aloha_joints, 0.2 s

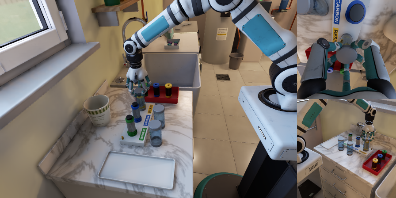R joints 19 38 85 0 57 30, 640 -195 149, 0 0 -100, 66 -75 0, 50, tips 0 -33 145, 31 -11 146, 20 27 146, -19 27 146, -31 -10 146. Torso joints 846. Base. Camera 479 557 650, 12 -80 -59, -99 -9 -8
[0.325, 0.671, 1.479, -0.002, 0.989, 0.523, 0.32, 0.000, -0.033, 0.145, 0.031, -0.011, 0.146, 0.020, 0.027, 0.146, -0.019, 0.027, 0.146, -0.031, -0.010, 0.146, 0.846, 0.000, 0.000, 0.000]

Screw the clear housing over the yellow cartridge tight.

[0.328, 0.672, 1.474, 0.007, 0.996, 0.664, 0.22, 0.000, -0.001, 0.127, -0.010, 0.004, 0.116, -0.007, -0.008, 0.118, 0.007, -0.010, 0.115, 0.009, 0.003, 0.117, 0.847, 0.000, 0.000, 0.000]
